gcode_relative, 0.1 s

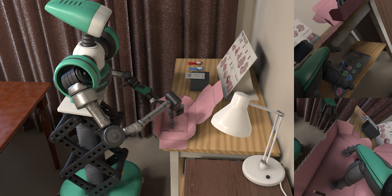R 449 -17 815, 1 2 -100, 2 100 2, 90, tips 15 -8 124, 23 97 126, 6 98 124, -10 41 65, -22 40 59. L 276 261 723, 30 -15 -94, -83 43 -34, 96, tips 15 5 125, 24 -120 117, 4 -142 110, -10 -40 66, -22 -39 60. Base. Camera 560 -1391 1798, -15 84 -52, 99 14 -5

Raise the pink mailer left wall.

T1 G91 G1 X0.0 Y0.0 Z0.0 A0.0 B0.0 C0.0 S86.6
T2 M100 (index) 0.1 -1.5 -1.1
T2 M100 (middle) 0.0 -1.3 -0.9
